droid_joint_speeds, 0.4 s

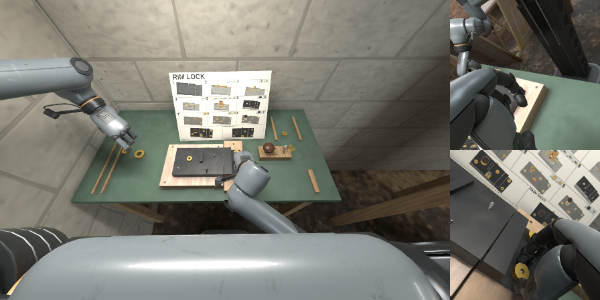R joints -6 23 -54 132 -24 -87 54, 383 -58 908, 5 0 -100, 100 -1 5, 14, tips 14 31 123, 25 64 124, 6 60 124, -13 40 62. L joints 98 90 -114 101 143 -79 -114, 439 353 1008, 0 0 -100, 56 83 0, 20, tips 17 -21 107, 26 -72 109, 6 -43 74, -13 -40 66. Torso joints 711. Base. Camera 120 -1 1453, 55 -1 -84, -1 -100 0

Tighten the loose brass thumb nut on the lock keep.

[0.02, -0.25, -0.06, -0.18, -0.31, -0.31, 0.34, 1.00, 0.007, 0.028, -0.021, -0.003, -0.018, -0.007, 0.000, -0.013, -0.010, 0.000, 0.000, -0.007, 0.00, 0.00, 0.00, 0.00, 0.00, 0.00, 0.00, 0.78, 0.000, 0.000, 0.000, 0.000, 0.000, 0.000, 0.000, 0.000, 0.000, 0.000, 0.000, 0.000, 0.001, 0.000, 0.000, 0.000]
